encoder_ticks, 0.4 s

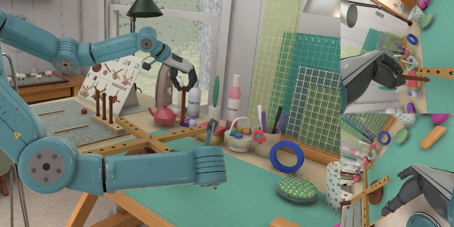R joints 36 23 0 59 74 -82 37, 541 -233 171, -17 96 -22, 77 -1 -64, 96, tips 15 -12 123, 21 106 124, 4 106 125. L joints 60 14 -36 65 19 -62 -6, 694 185 253, 29 29 -91, -88 46 -14, 14, tips 16 -29 125, 24 -57 125, 7 -59 126. Torso joints 420. Base. Camera 199 -949 573, 35 88 -32, 94 -35 5
2453,2309,2046,2717,2891,1112,2463,96,15,-12,123,21,106,124,4,106,125,2726,2202,1636,2789,2267,1339,1984,14,16,-29,125,24,-57,125,7,-59,126,420,0,0,2048

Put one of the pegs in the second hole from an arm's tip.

2453,2309,2046,2718,2891,1111,2464,96,15,-12,123,21,106,124,4,106,125,2789,2117,1618,2618,2241,1414,1982,0,16,-35,123,24,-56,125,7,-56,124,420,0,0,2048
